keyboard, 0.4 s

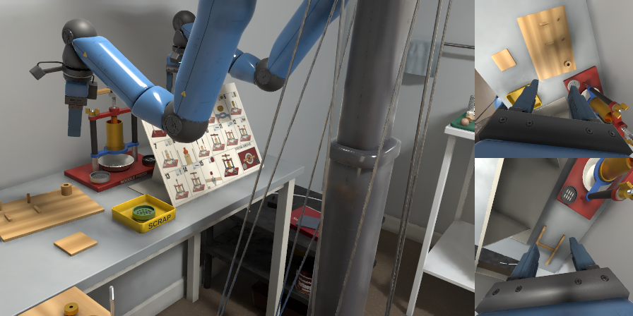R -164 364 1461, -5 100 3, -100 -5 -3, 60. L -379 364 1081, -15 99 8, -28 -12 95, 60. Base. Camera 595, 2 37 93, 100 -6 0

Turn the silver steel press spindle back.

-
